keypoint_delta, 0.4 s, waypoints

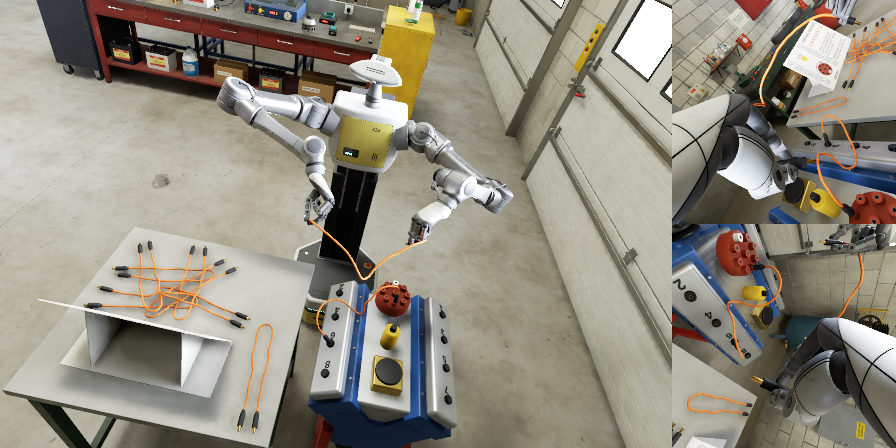R 38 855 962, -41 68 -61, 89 15 -43, 0, tips 17 40 132, 18 60 133, 7 49 68, -11 46 60. L 382 856 913, -10 97 -24, 80 22 56, 0, tips 17 -40 133, 17 -61 135, 7 -48 68, -11 -47 60. Base. Camera 1200, 10 66 74, 99 -14 0

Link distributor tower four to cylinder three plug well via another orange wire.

R498500500497500501505501498t491528486i506472484m500499501r500500500 L499500500499500500499500500t504467484i507532483m500500500r500501500 B481553500
